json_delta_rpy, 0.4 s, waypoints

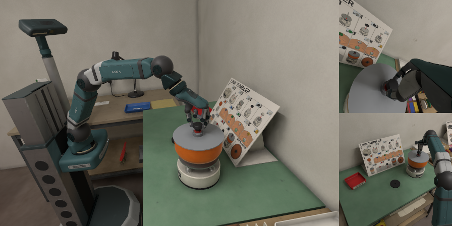R 636 -297 237, 0 0 -100, 88 -48 0, 17, tips 15 26 125, 15 71 125, 7 44 63. Camera 519 -873 575, 3 90 -44, 99 -7 -8

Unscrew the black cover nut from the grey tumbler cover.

{"arm": {"position": {"x": 0.3, "y": -0.8, "z": 0.2}, "rotation": {"roll": -0.3, "pitch": -0.1, "yaw": -0.1}, "grip": 0.24, "thumb": {"thumb_x": 2.0, "thumb_y": -3.8, "thumb_z": 0.0}, "index": {"index_x": -1.8, "index_y": 4.2, "index_z": 0.0}, "middle": {"middle_x": 0.0, "middle_y": -0.8, "middle_z": 5.2}}}
